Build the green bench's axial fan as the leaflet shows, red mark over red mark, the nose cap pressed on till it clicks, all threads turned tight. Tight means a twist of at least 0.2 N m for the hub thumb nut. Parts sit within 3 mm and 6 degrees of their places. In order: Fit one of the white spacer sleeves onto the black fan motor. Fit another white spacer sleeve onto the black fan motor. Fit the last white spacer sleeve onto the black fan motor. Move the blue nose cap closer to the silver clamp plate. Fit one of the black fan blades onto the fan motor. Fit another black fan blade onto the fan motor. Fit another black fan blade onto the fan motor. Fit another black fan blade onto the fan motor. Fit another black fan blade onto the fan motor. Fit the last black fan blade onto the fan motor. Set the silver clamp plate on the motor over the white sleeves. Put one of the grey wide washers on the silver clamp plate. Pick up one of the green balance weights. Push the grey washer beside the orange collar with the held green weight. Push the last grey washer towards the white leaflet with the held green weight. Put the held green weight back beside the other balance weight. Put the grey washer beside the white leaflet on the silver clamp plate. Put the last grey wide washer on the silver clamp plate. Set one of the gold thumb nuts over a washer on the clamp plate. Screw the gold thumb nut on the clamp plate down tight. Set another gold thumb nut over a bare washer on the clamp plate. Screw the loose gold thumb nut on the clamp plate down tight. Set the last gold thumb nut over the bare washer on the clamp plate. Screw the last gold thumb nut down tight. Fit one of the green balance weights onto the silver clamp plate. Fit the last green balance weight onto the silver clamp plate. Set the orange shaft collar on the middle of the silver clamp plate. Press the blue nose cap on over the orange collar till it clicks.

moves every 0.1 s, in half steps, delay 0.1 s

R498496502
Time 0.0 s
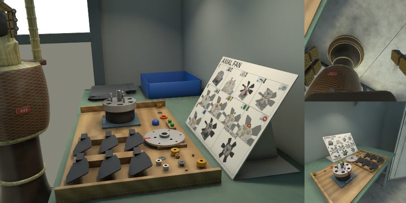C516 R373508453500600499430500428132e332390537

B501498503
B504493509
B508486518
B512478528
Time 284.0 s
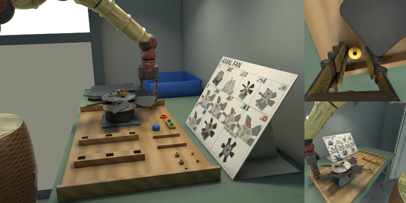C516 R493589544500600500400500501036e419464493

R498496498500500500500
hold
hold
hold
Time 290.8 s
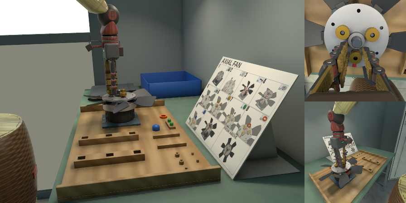C516 R458561506500600500529500404030e382432463

R472496494
R471496492
R475496484
R482498477
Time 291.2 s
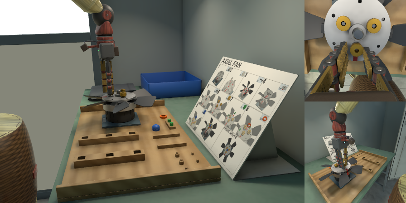C516 R453561505501600500529499404030e378430462

R505498484
R526498498
R540498505
R539498507
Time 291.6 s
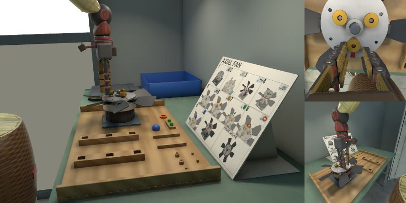C516 R453561503500600500529500404030e379430461

R519496511
R499496514
R482496507
R476496498
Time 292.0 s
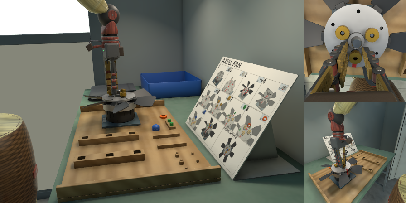C516 R458561506500600500529500404030e382431463

R472496494
R471496492
R477496484
R482498477
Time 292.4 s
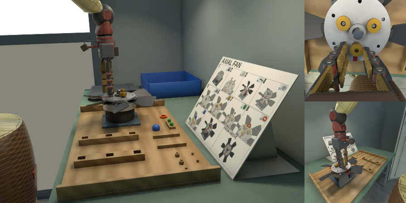C516 R453561505501600500529499404030e378430462

R505498486
R526498498
R538498505
R537498507
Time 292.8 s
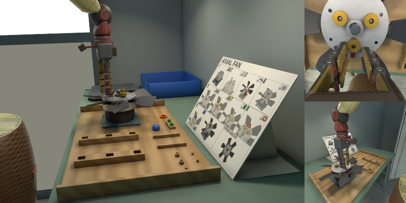C516 R453561503500600500529500404030e379430461

R519496511
R501496514
R484496507
R476496498
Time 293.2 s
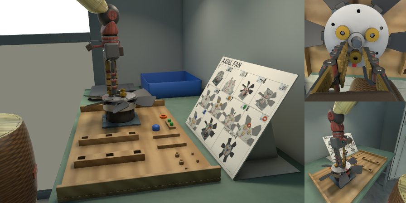C516 R458561506500600500529500404030e382432463

R470496494
R471496492
R477498484
R482498477
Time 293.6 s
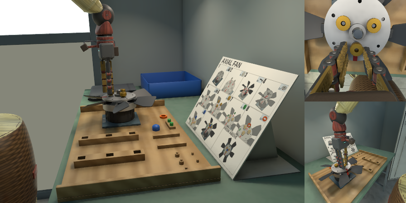C516 R453561505501600500529499404030e378430462

R505496486
R526496498
R538496505
R538498505
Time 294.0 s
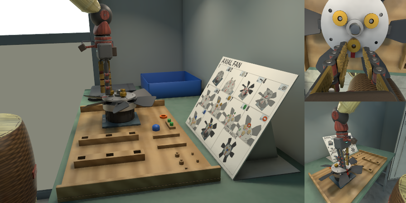C516 R453561503500600500529500404030e379430461

R524498500
hold
R502496494500500498500
hold
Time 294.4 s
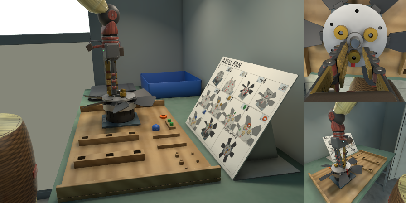C516 R458561505499600500528500404031e383432463

R500496496
R496496504
R493496513
R485496509
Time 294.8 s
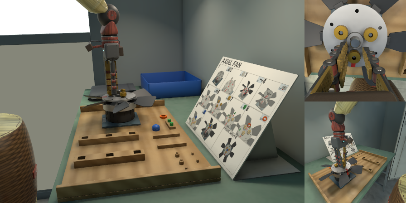C516 R458561505500600501528501404030e382432463

R476496498
R470496494
R469496492
R475498484
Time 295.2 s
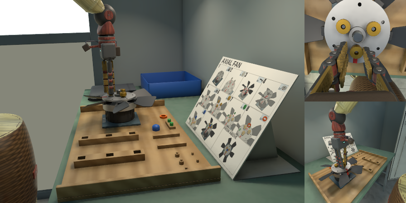C516 R455561505501600500529500404030e379431462

R483498479
R505496486
R526496498
R538498505
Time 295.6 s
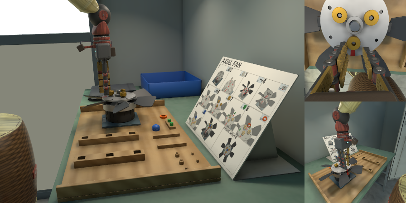C516 R452561503500600500529500404030e379430461

R537498507
R519498511
R499496514
R482496507
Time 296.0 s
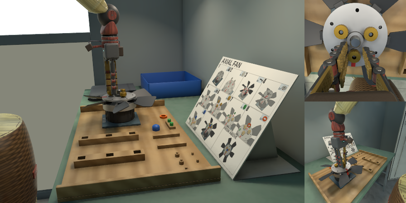C516 R458561505499600500529501404030e383432463

R476496498
R472496494
R472496494
R475496486
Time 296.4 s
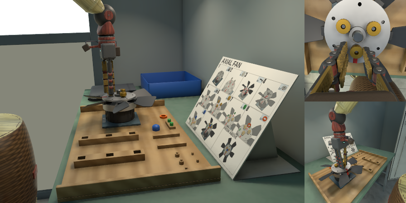C516 R454561505501600500529500404030e380431462

R482496477
R505496484
R526498498
R538498505
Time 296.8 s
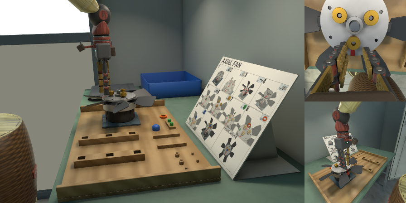C516 R451561503500600500529500404031e377430461

R537498507
R519498511
R499496514
R482496507
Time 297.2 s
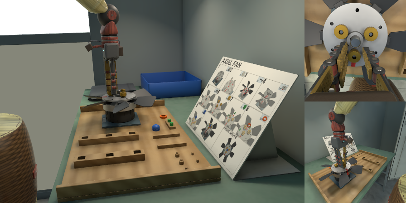C516 R458561505499600500529500404030e383432463

R476496498
R472496494
R472496494
R477496486
